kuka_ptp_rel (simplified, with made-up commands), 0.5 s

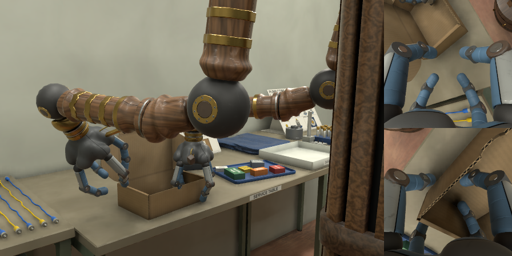R joints -12 6 -10 79 1 -85 23, 546 -60 20, 0 0 -100, 100 -1 0, 67, tips 0 -45 179, 43 1 178, 1 42 178, -45 0 179. L joints -60 -1 79 94 37 -96 -8, 551 230 132, 15 -58 -80, -99 -15 -7, 65, tips 0 43 177, 41 0 177, 0 -42 177, -41 0 177. Torso joints 640. Base. Camera -329 709 442, 74 -65 -17, -66 -75 0

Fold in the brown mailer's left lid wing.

R: GRIP(88.0)
R: SET_index({index_x 3.0, index_y -0.8, index_z 0.8})
R: SET_middle({middle_x -0.8, middle_y 3.7, middle_z -0.3})
L: PTP_REL {A1 5.59, A2 7.69, A3 4.28, A4 -6.01, A5 4.42, A6 4.16, A7 2.55}
L: GRIP(70.1)
L: SET_thumb({thumb_x 0.0, thumb_y 0.2, thumb_z 0.1})
L: SET_index({index_x 0.1, index_y 0.0, index_z -0.3})
L: SET_middle({middle_x 0.0, middle_y 0.6, middle_z -0.3})
L: SET_ring({ring_x -0.4, ring_y 0.0, ring_z -0.3})
